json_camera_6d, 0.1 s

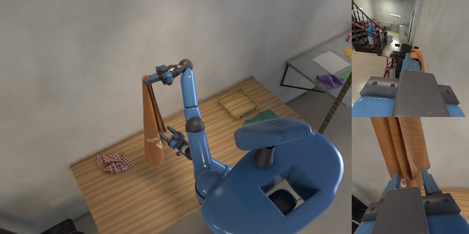R -65 85 1776, -70 -53 48, 71 -55 43, 56. L -146 -179 1486, -88 38 -27, -47 -67 58, 2. Base. Camera 2741, -3 -64 -77
{"right": {"position": [-0.065, 0.085, 1.776], "rotation": [-0.033, -0.643, -0.766, 0.714, -0.551, 0.432], "gripper": 0.056}, "left": {"position": [-0.146, -0.179, 1.486], "rotation": [-0.036, -0.640, -0.767, -0.467, -0.668, 0.579], "gripper": 0.002}, "base": [0.000, 0.000, 0.000]}

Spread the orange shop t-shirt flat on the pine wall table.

{"right": {"position": [-0.065, 0.085, 1.776], "rotation": [-0.034, -0.643, -0.765, 0.714, -0.551, 0.431], "gripper": 0.043}, "left": {"position": [-0.146, -0.179, 1.485], "rotation": [-0.035, -0.640, -0.768, -0.468, -0.668, 0.578], "gripper": 0.000}, "base": [0.000, 0.000, 0.000]}
